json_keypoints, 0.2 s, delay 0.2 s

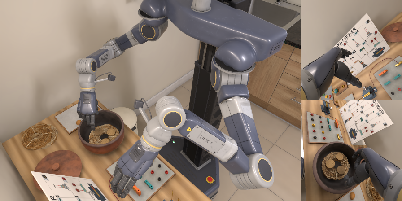R 453 -140 915, 0 0 -100, 58 82 0, 47, tips 18 7 119, 17 92 122, 5 46 98, -10 40 66, -22 39 60. L 492 251 1075, 0 0 -100, -100 0 0, 96, tips 15 12 123, 21 -106 124, 4 -106 125, -13 -107 122, -28 -104 102. Base. Camera 635 554 1713, -40 -58 -71, -81 58 -1
{"right": {"points": [453.2, -139.9, 1034.6, 433.9, -167.5, 914.6, 472.9, -112.6, 914.5], "thumb": [17.8, 6.6, 118.9], "index": [16.6, 91.5, 121.8], "middle": [5.2, 46.3, 97.8], "ring": [-9.8, 39.9, 65.8], "little": [-21.6, 38.9, 59.9]}, "left": {"points": [492.4, 251.1, 1195.2, 434.1, 251.0, 1075.3, 550.1, 251.1, 1075.0], "thumb": [15.1, 12.0, 123.1], "index": [21.1, -105.7, 124.2], "middle": [4.0, -106.2, 125.3], "ring": [-12.5, -106.9, 121.5], "little": [-28.1, -104.4, 102.2]}, "base": [0.0, 0.0, 0.000]}

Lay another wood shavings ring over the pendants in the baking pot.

{"right": {"points": [453.0, -139.8, 1034.9, 419.7, -187.3, 914.9, 486.8, -92.7, 914.9], "thumb": [15.8, -11.4, 123.0], "index": [23.3, 105.6, 124.5], "middle": [6.2, 106.7, 125.7], "ring": [-9.8, 39.8, 65.8], "little": [-21.4, 38.9, 60.0]}, "left": {"points": [492.2, 251.2, 1195.2, 434.0, 251.1, 1075.3, 550.0, 251.1, 1075.1]}}
